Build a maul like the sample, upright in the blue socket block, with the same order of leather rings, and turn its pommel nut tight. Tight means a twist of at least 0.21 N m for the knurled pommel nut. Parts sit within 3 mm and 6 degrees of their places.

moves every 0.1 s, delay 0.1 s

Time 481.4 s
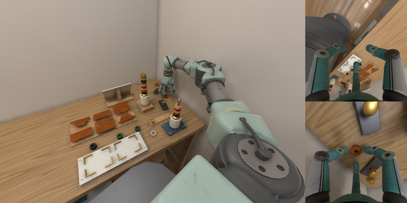C542 R525632418500600500414500552046t500469646i527516646m473516646e557561356 L406565234500600500401500484055t500536646i531482646m469483646e368534183 E461542

R500513499t500504500i497498500m504498500
Rt500504500i497498500m504498500
Ri497498500m504498500
Rt500504500i497498500m504498500
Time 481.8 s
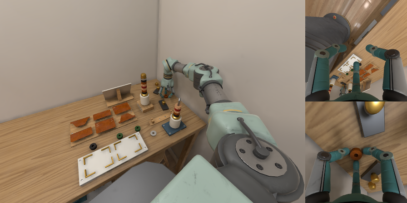C542 R525636419500600500414500552037t500474646i523513646m478513646e556563356 L406565234500600500401500484055t500536646i531482646m469483646e368534183 E461542

Ri497498500m504497500
Rt500504500i497498500m504497500
Rt500504500i496498500m504497500
Rt500499500i501500500m504498500
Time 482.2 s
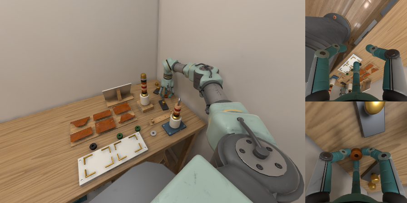C542 R525636419500600500414500552029t500477646i521512647m481511647e556563356 L406565234500600500401500484055t500536646i531482646m469483646e368534183 E461542

Rt500502499i496498498m504498498
Rt500507497i490494495m510494495
R500499498t500510496i487493494m511493494
hold
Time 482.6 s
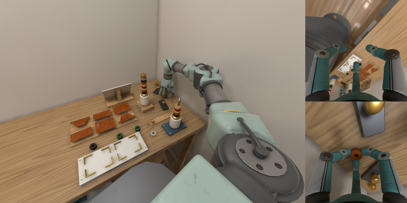C542 R525636419500600500414500552027t500477646i520511646m483509646e556563356 L406565234500600500401500484055t500536646i531482646m469483646e368534183 E461542

hold
Ri489493495m510495495
hold
R500491498
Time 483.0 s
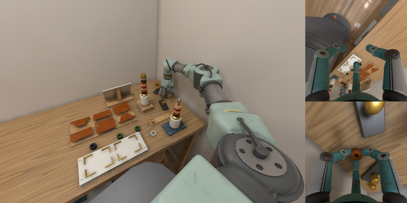C542 R525636419500600500414500552026t500478646i519511646m484509646e556563356 L406565234500600500401500484055t500536646i531482646m469483646e368534183 E461542

R501479498
R501462498
R500447497
R500437495
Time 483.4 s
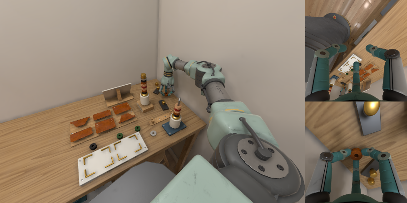C542 R525627418500600500414500551026t500478646i520511646m484509646e558558356 L406565234500600500401500484055t500536646i531482646m469483646e368534183 E461542

R500433493
R500432491
R500432489
R500432487
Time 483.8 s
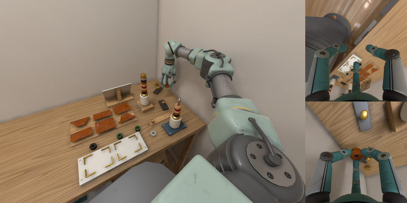C542 R525606416500600500414500551026t500478646i520511646m484509646e561548355 L406565234500600500401500484055t500536646i531482646m469483646e368534183 E461542

R500432486i489492495
R499433483
R499433481
R499438478
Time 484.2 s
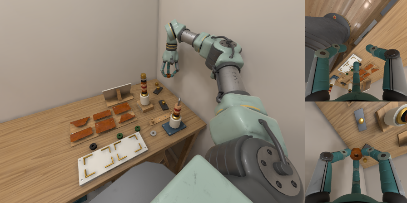C542 R525584412500600500414500552026t500478646i520511646m484509646e563536353 L406565234500600500401500484055t500536646i531482646m469483646e368534183 E461542

R499446476
R499459477
R499475478
R500487484
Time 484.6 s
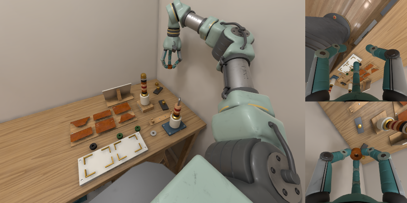C542 R524569405500600501414500551026t500478646i520511646m484509646e566529350 L406565234500600500401500484055t500536646i531482646m469483646e368534183 E461542

hold
R500498495
hold
R500499498
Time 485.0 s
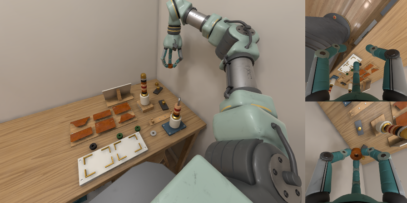C542 R524569403500600500414500551026t500478646i520511646m484509646e567528350 L406565234500600500401500484055t500536646i531482646m469483646e368534183 E461542

Ri489492495m509494496
B499501500
B494507497
B484518492
B473530486
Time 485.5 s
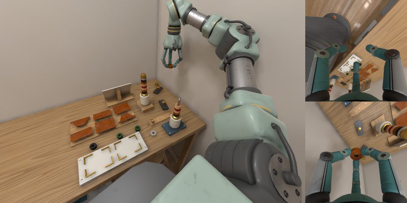C542 R524569402500600500414500552026t500478646i520511646m484509646e568528346 L406565234500600499401500484055t500536646i531482646m469483646e367534180 E461542

B465539482
B462543480
B463542481
B470534484
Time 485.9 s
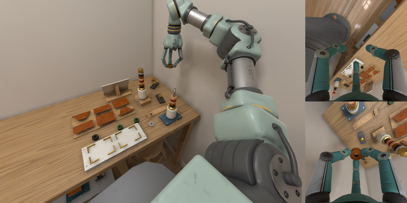C542 R524567402500600501414500551026t500477646i520511646m484509646e568528347 L406565233500600500401500484055t500536646i531482646m469483646e367534181 E461542

B480523489
hold
hold
hold
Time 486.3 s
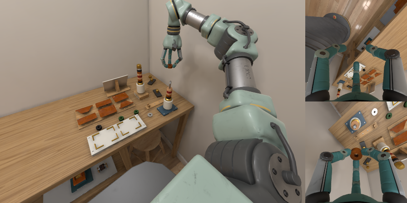C541 R524568404500600501414500552026t500477646i520511646m484509646e567529353 L406565236500600500401500484055t500536646i531482646m469483646e369534187 E461542

hold
hold
Rt501510496m508494496
hold
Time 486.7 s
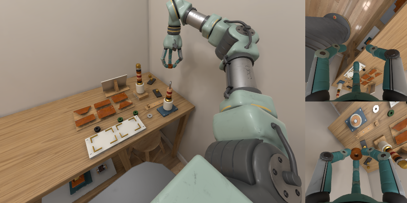C542 R524569402500600500414500551026t500477646i520511646m484509646e568528349 L406565234500600499401500484055t500536646i531482646m469483646e368534182 E461542

hold
hold
hold
hold
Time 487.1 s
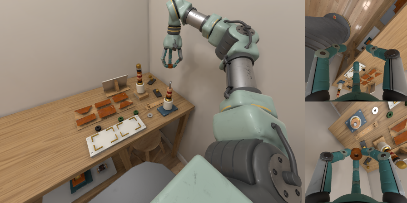C542 R524569403500600500414500552026t500478646i520511646m484509646e567528350 L406565235500600500401500484055t500536646i531482646m469483646e368534183 E461542

hold
hold
R500494485500496500500
R499492474500492500500
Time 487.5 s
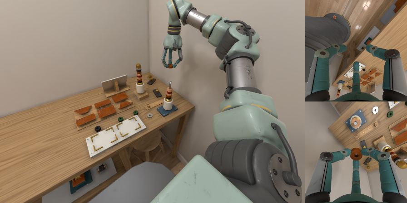C542 R524569403500600500414500551026t500478646i520511646m484509646e568528350 L406565234500600500401500484055t500536646i531482646m469483646e368534183 E461542

R499497461500488500500
R500504457500487500500
R500511464500489500500
R500513475500492500500
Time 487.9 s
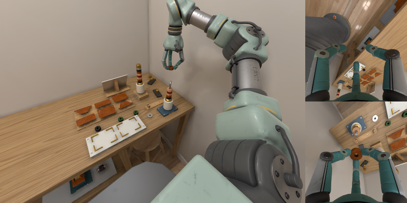C542 R524568391500600501409500540026t500478646i520511646m484509646e577530347 L406565234500600500401500484055t500536646i531482646m469483646e368534183 E461542

R500510488t501511496i487491494m509493495
Rt501511496
Rt501511495
Rt501511495i488491494
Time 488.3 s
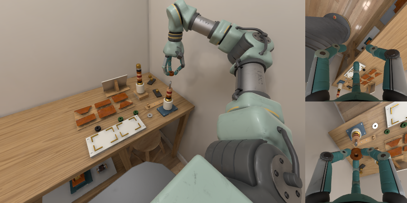C542 R524572387500600501407500536026t500477646i519511646m483508646e578532346 L406565235500600500401500484055t500536646i531482646m469483646e368534183 E461542

hold
hold
hold
hold
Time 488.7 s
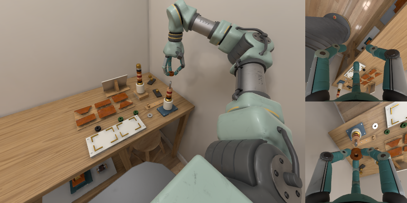C542 R524572387500600500407500536026t500478646i519511646m483508646e578532346 L406565235500600500401500484055t500536646i531482646m469483646e368534183 E461542

hold
R501510496499500499500
R501520493
R501524493499500498500
R501519495t501512495i488490493m509495495
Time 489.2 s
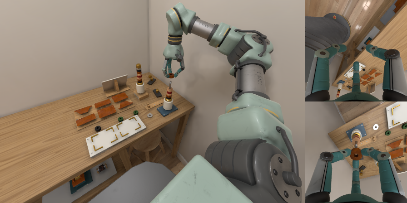C542 R524577386502600499407502536026t500478646i519511646m483508646e580535347 L406565235500600500401500484055t500536646i531482646m469483646e368534183 E461542

R500512497
R500509498
R500506499
R501505499
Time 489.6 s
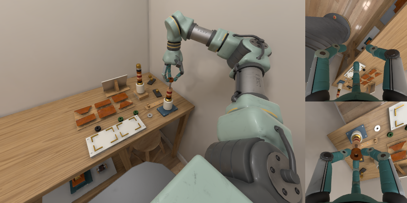C542 R524581386502600499407502536026t500478646i519511646m483509646e580537347 L406565235500600500401500484055t500536646i531482646m469483646e368534183 E461542

Rt501512495i487490493m510494495
Rt501512495
R500499499t501513495i487489493
Ri486489493m511493495
Rt501513494
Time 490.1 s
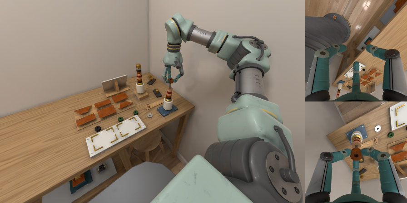C542 R524582386502600499407502536026t500478646i519510646m483509646e580538347 L406565235500600500401500484055t500536646i531482646m469483646e368534183 E461542

Rt501513494i486489492
R500503498t501514494i485488492m512493494
R500512498t501514494m512492494
R501521498
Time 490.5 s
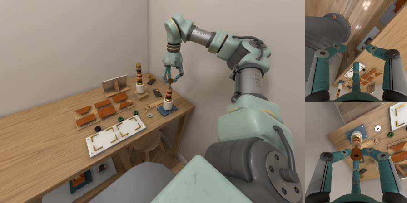C542 R524583386502600499407502536026t500478646i520511646m484509646e580538347 L406565235500600500401500484055t500536646i531482646m469483646e368534183 E461542

R501526499500500501500
R501523499
R500517499
R500510498t501514494i484488491
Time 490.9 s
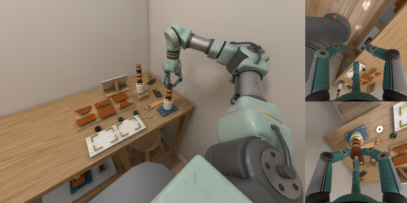C542 R524591386502600499407502536026t500478646i520511646m484509646e582542347 L406565235500600500401500484055t500536646i531482646m469483646e368534183 E461542

hold
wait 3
Rt500507497i492494496m506496497
Rt500501500i499500500m501500500
Rt500498500i501501500m499501500
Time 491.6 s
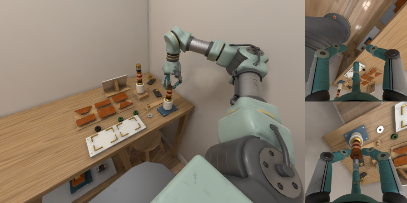C542 R524593386501600499407501536029t500477646i521512646m483510646e582543347 L406565235500600500401500484055t500536646i531482646m469483646e368534183 E461542

Rt500497500i502501500m498501500
Ri502501500m498501500
hold
Rm497502500
Rm496502500
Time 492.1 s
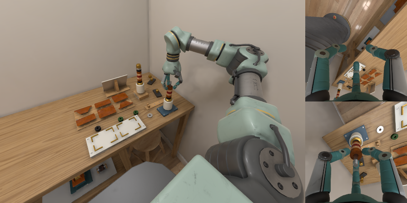C542 R524593386501600499407502536033t500474646i522512646m481511646e582543347 L406565235500600500401500484055t500536646i531482646m469483646e368534183 E461542

Rt500499500i501501500m496502500
hold
Rm499501500
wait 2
R501484499t500498500i502501500m498502500
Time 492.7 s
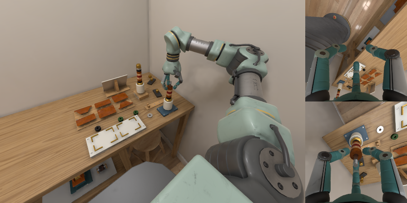C542 R524593386501600499407502536037t500473646i523513646m477513646e582543347 L406565235500600500401500484055t500536646i531482646m469483646e368534183 E461542

R499470498
R491455495500499500500
R480453491500498500500
R462464484500497500500
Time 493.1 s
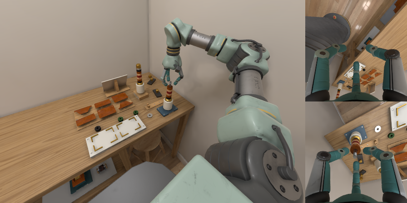C542 R522582385501600499406501535041t500472646i525514646m475515646e579538347 L406565235500600500401500484055t500536646i531482646m469483646e368534183 E461542

R446480478500495500500
R436497474500494500500
R433508472500494500500e452496515
R433514472500494500500
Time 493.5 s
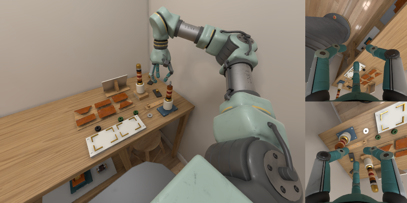C542 R504578378502600499404502529041t500472646i525514646m475515646e567534352 L406565235500600500401500484055t500536646i531482646m469483646e368534183 E461542

R434518472500494501500
R435521472500494501500
R436523473500494501500
R436525473500494501500
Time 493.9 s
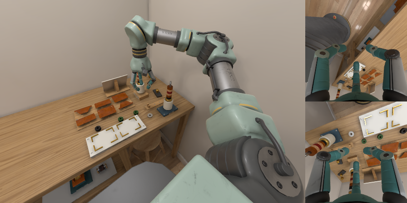C542 R482585369502600500403502523041t500472646i525514646m475515646e550536356 L406565234500600500401500484055t500536646i531482646m469483646e368534183 E461542

R437527474500494501500
R438530474500494501500
R439531475500494501500
R440533475500494501500
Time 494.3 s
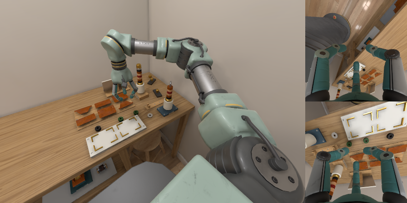C542 R462594361501600500401501516041t500472646i525514646m475515646e531541357 L406565234500600500401500484055t500536646i531482646m469483646e368534183 E461542

R441535475500494501500
R442537475500494501500
R443539476500494501500
R445541477501494501500
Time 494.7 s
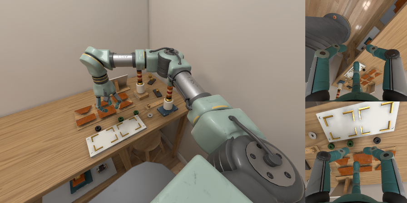C542 R442606353501600499400501510041t500472646i525514646m475515646e512549353 L406565234500600500401500484055t500536646i531482646m469483646e369534183 E461542

R448544479501494501500
R455543481501494501500
R464541485500495501500
R478533490
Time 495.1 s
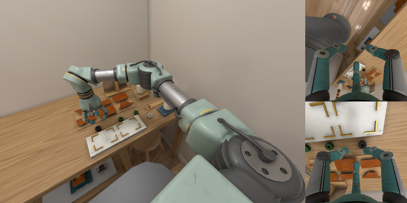C542 R426621346501600500400501503041t500472646i525514646m475515646e497558347 L406565234500600500401500484055t500536646i531482646m469483646e369534183 E461542

R490525495
R498515498
hold
hold
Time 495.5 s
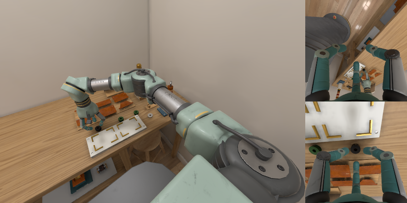C542 R423628345501600500400501502041t500472646i525514646m475515646e494562345 L406565234500600500401500484055t500536646i531482646m469483646e369534183 E461542

hold
hold
hold
hold
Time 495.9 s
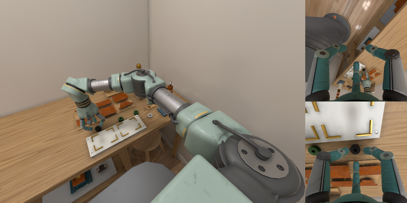C542 R423628345500600500400500502041t500472646i525514646m475515646e494562345 L406565234500600500401500484055t500536646i531482646m469483646e369534183 E461542

R503498501
hold
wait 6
R502503500
R502508500
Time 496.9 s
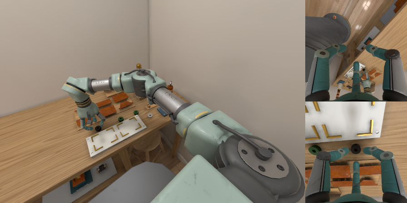C542 R423628345500600500400500502041t500472646i525514646m475515646e494562345 L406565234500600500401500484055t500536646i531482646m469483646e369534183 E461542

R502516500
R501520500
R501517500
hold
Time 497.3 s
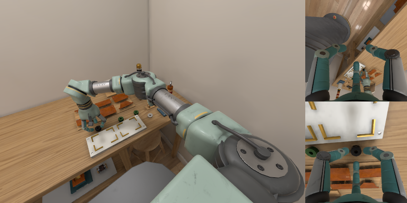C542 R424633346500600500400500502041t500472646i525514646m475515646e494566344 L406565234500600500401500484055t500536646i531482646m469483646e369534183 E461542

R502502499501500501500
R502499499
hold
R502499500500500500500
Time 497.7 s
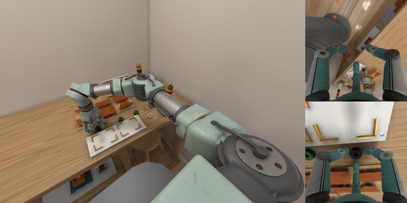C542 R424635346500600500400500502041t500472646i525514646m475515646e494567345 L406565234500600500401500484055t500536646i531482646m469483646e369534183 E461542

R501500500t500504500i496498500m504497500
R501503500
R501504500i496498500
Rt500504500i496498500m504498500
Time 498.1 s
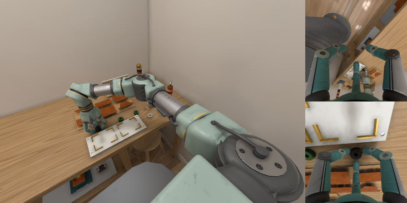C542 R423635346500600500400500502035t500475646i522513646m478513646e494567344 L406565234500600500401500484055t500536646i531482646m469483646e369534183 E461542

Ri496498500m504498500
Rt500504500i496498500m504498500
Rt500499500i500499500m501499500
Rt500504498i494496497m506496497
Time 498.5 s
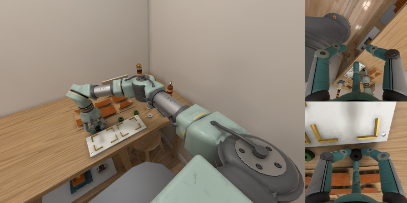C542 R423636346500600500400500502029t500478646i520512647m481511647e494568344 L406565234500600500401500484055t500536646i531482646m469483646e369534183 E461542

Rt500509496i487492493m513493493
Rt500514494i482490490m517490490
Ri483491491m516491491
Ri484491492m516492492
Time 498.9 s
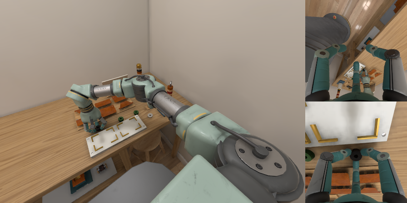C542 R423636346500600500400500502026t500478646i518510646m482510645e494568344 L406565234500600500401500484055t500536646i531482646m469483646e369534183 E461542

hold
hold
R502485499
R504471500
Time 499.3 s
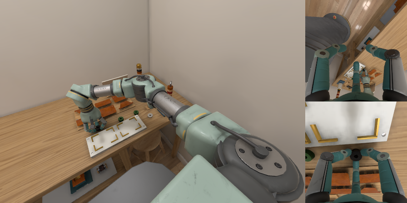C542 R423636346500600500400500502026t500479646i518510646m482510645e494567344 L406565234500600500401500484055t500536646i531482646m469483646e369534183 E461542

R514454505
R526447510
R539444515499500500500
R546446518
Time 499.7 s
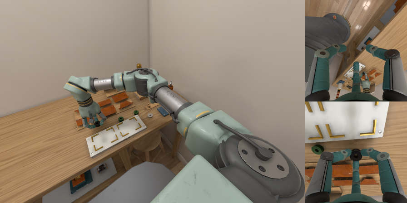C542 R428622348500600501400500502026t500479646i518510646m482510645e501557349 L406565234500600500401500484055t500536646i531482646m469483646e369534183 E461542

R550449520
R552451520
R554454521
R555456521
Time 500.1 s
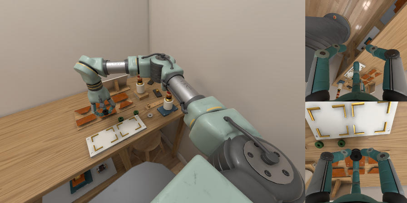C542 R443606354500600500400500502026t500479646i518510646m482510645e516547354 L406565234500600500401500484055t500536646i531482646m469483646e369534183 E461542

R557458522
R558459522
R559461523
R559463523
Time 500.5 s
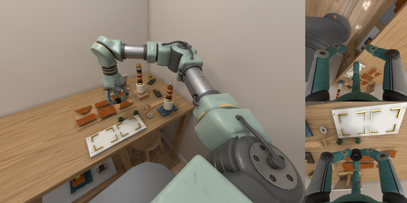C542 R461593362500600500400500502026t500479646i518510646m482510645e534539356 L406565234500600500401500484055t500536646i531482646m469483646e369534183 E461542

R560464523
R560466523
R562467524
R562470524
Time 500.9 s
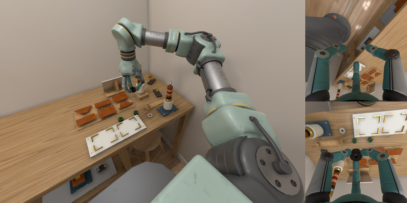C542 R480581369500600500400500502026t500479646i518510646m482510645e551533355 L406565234500600500401500484055t500536646i531482646m469483646e368534183 E461542

R563472525i485490492
R564475525
R565478525
R565483525
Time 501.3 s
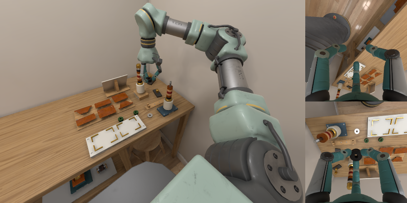C542 R501573378499600499400499502026t500479646i518510646m482510645e566530351 L406565234500600500401500484055t500536646i531482646m469483646e368534183 E461542

R560490523
R552498519
R538504514
R525508508
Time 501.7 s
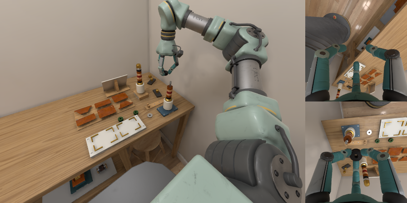C542 R519570386499600499400499502026t500479646i518510646m482510645e576530347 L406565235500600500401500484055t500536646i531482646m469483646e368534183 E461542

R512506504
hold
R501500499
hold
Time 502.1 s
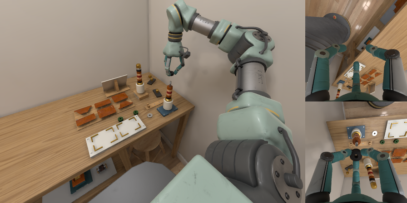C542 R524572387500600499400500502026t500479646i518510646m482510645e578532346 L406565235500600500401500484055t500536646i531482646m469483646e368534183 E461542

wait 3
R499498498
Rt500513494m515491493
hold
hold
